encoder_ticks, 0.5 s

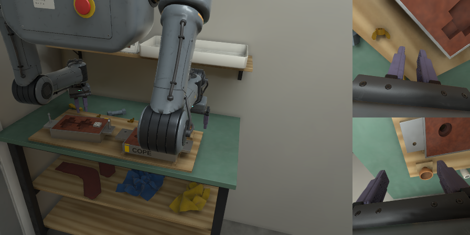R joints -39 0 0 132 0 -76 1, 275 -247 160, 30 0 -95, 0 100 0, 94. L joints -4 -1 4 94 34 -90 3, 387 312 69, -1 -1 -100, -66 75 0, 26. Torso joints 771. Base. Camera -600 -371 651, 86 19 -47, 24 -97 5
1604,2051,2048,3552,2046,1185,2055,94,2000,2038,2098,3112,2436,1027,2080,26,771,0,0,2048

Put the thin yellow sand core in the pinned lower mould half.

1604,2049,2049,3552,2045,1185,2054,94,2204,2041,2247,2848,2449,1117,2161,26,771,0,0,2048
